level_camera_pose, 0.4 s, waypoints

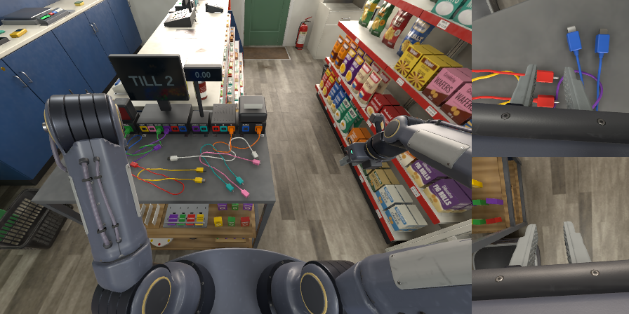R 382 495 367, -1 94 34, 100 0 1, 31. L -447 554 400, -13 94 -31, -91 0 41, 32. Base. Head 0 52. Camera 1505, 0 79 62, 100 0 0
R595624342499594534600500501031 L388638350487594469409500541032 B500500500 E500500

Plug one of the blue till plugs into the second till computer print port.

R595624342500594534600500500031 L375639344497594466400500510032 E500499
